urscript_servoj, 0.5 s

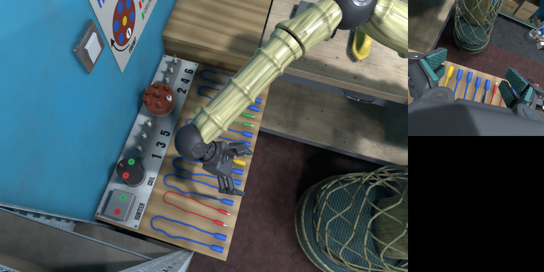R joints 104 17 60 75 -37 -94 52, 731 7 137, -64 6 -77, 9 100 0, 112. Torso joints 614. Camera 827 219 953, 4 -36 -93, -99 -15 2
servoj([1.8224, 0.2883, 1.0472, 1.3130, -0.6377, -1.6340, 0.9018])
rq_move(0)
set_torso([0.614])

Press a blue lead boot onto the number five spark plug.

servoj([1.8281, 0.2895, 1.0495, 1.3146, -0.6352, -1.6385, 0.9048])
set_torso([0.585])
